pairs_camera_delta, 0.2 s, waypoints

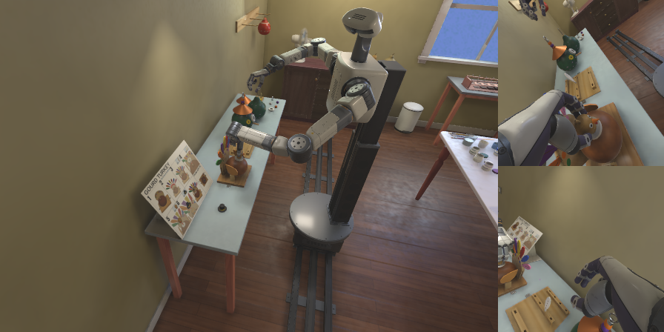R 29 -474 1649, -28 93 24, -91 -18 -38, 22, tips 15 28 124, 24 65 125, 6 66 125, -10 40 66, -21 39 59. L -53 -77 1441, -5 77 64, -5 63 -77, 33, tips 15 -22 124, 24 -69 125, 7 -70 125, -10 -43 56, -22 -42 51. Base. Camera 1708, 4 -78 -63

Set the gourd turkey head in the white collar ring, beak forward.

R: position x=-1 y=+1 z=+0 rotation rx=+0.1 ry=-0.1 rz=-0.1 grip=+1 index index_x=+0 index_y=+0 index_z=+0 middle middle_x=+0 middle_y=+0 middle_z=+0 ring ring_x=+0 ring_y=+0 ring_z=+0 little little_x=+0 little_y=+0 little_z=+0 | L: position x=+0 y=+2 z=+0 rotation rx=-0.3 ry=+0.2 rz=-0.2 grip=+1 thumb thumb_x=+0 thumb_y=+2 thumb_z=+0 index index_x=+0 index_y=-2 index_z=+0 middle middle_x=+0 middle_y=-2 middle_z=+0 ring ring_x=+0 ring_y=+0 ring_z=+0 little little_x=+0 little_y=+0 little_z=+0
